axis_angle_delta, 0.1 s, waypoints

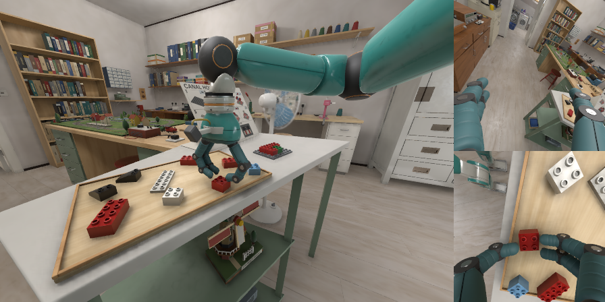R 393 -273 32, -1 0 -100, 98 18 -1, 29, tips 0 -24 129, 12 23 130, -12 23 131. L 155 416 380, 93 1 -37, 15 -92 37, 126, tips 0 75 145, 12 -74 147, -12 -74 147. Base. Head -45 19. Camera 168 -66 203, 67 -67 -33, -71 -71 0

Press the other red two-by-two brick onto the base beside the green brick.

right position: 0.0 0.0 -0.3; rotation: -0.06 -1.00 -0.08 0.1; gripper: 3.1; index: 0.0 0.0 0.0; middle: 0.0 0.0 0.0
left position: 0.0 0.1 0.0
base: 0.0 0.0 0.0
head: 0.6 -0.2
